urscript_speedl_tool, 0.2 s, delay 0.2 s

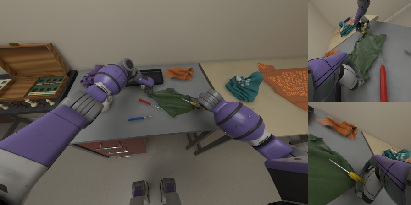R 260 520 337, 0 100 0, 51 0 86, 3, tips 18 33 106, 18 58 108, 6 44 63, -10 42 56. L -38 510 435, 0 100 0, -99 0 -12, 0, tips 16 -41 123, 18 -54 124, 7 -45 63, -10 -43 56. Base. Head -5 55. Camera 1342, 0 82 57, 100 0 0

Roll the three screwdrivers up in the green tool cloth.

speedl(in_tool([0.000, 0.000, 0.000, 0.00, 0.00, 0.00]), a=5) # right
rq_move(255) # right
set_thumb([0.000, 0.000, 0.000]) # right
set_index([0.000, 0.000, 0.000]) # right
set_middle([0.000, 0.000, 0.000]) # right
set_ring([0.000, 0.000, 0.000]) # right
speedl(in_tool([0.000, 0.000, 0.000, 0.00, 0.00, 0.00]), a=5) # left
rq_move(255) # left
set_thumb([0.000, 0.000, 0.000]) # left
set_index([0.000, 0.000, 0.000]) # left
set_middle([0.000, 0.000, 0.000]) # left
set_ring([0.000, 0.000, 0.000]) # left
set_base([0.000, 0.000, 0.00])
set_head([0.00, 0.00])
